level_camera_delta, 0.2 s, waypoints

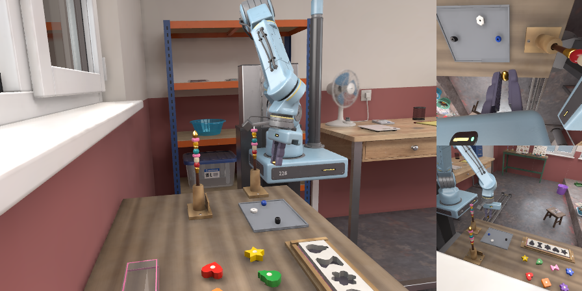R 149 210 844, -16 98 -6, -35 0 94, 13. Camera 330, -1 19 98, 100 4 0

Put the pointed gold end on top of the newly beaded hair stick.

R484452505488524550487
